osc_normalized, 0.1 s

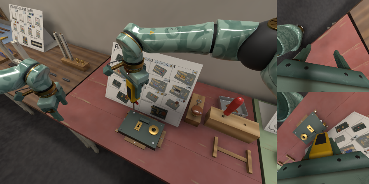R 507 18 187, 1 1 -100, 80 60 1, 42. L 478 333 96, 0 0 -100, 98 17 0, 76. Base. Head 0 48. Camera 163 0 565, 67 0 -74, 0 -100 0

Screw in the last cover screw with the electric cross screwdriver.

[0.000, 0.000, 0.000, 0.000, 0.000, 0.000, 0.97, 0.000, 0.000, 0.000, 0.000, 0.000, 0.000, -0.38, 0.000, 0.000, 0.000, 0.000, 0.000]
